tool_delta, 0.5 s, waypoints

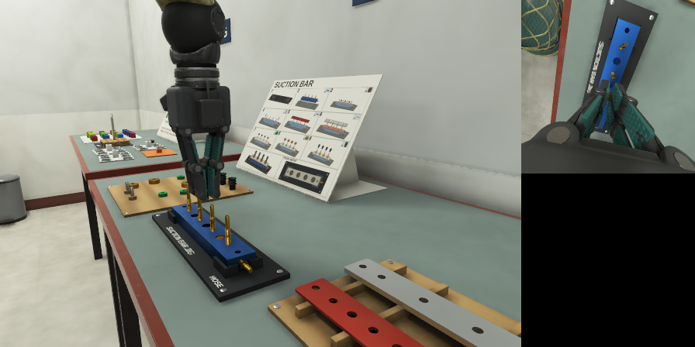R -91 142 514, 0 100 0, 86 0 52, 8. Camera 1019, -1 24 97, 100 2 0

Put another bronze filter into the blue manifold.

R500500504500500500492
